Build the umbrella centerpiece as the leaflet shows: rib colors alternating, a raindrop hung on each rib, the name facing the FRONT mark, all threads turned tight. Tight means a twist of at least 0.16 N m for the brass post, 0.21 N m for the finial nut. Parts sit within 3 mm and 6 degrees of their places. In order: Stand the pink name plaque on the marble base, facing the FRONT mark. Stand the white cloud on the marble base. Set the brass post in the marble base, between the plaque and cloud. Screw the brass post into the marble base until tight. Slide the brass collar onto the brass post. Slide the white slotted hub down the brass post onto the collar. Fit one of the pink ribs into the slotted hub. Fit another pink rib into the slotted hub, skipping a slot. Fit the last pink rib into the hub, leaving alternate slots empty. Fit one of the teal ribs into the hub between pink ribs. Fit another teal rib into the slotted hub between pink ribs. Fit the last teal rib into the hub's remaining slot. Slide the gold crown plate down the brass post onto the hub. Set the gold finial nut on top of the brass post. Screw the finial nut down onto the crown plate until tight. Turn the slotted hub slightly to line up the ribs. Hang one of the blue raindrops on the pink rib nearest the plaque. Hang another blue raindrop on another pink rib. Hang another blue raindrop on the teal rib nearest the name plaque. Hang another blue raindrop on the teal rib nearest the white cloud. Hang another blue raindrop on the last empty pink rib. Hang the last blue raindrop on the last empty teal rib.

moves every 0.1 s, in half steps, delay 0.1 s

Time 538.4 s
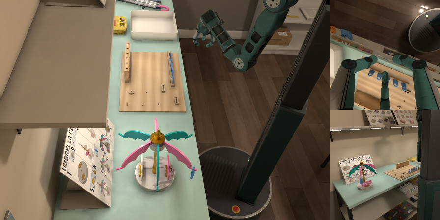C547 R566749618503598520486521403042t500471652i525515653m475515652e606718542

B504500507
B499500523
B499500542
R497500499500498500500 B500500555
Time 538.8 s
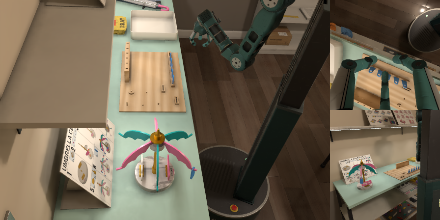C547 R562748616502598521490521403042t500471652i525515653m475515652e602718542

R491502500 B500500559
B500500552
B500500536
R506498500 B500500516
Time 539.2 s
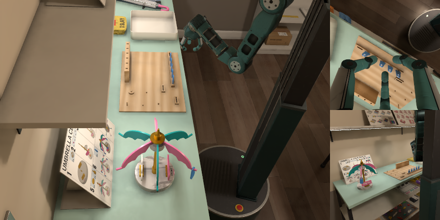C547 R548748604499598521506521402042t500471652i525515653m475515652e599718538

R507498502
hold
hold
hold
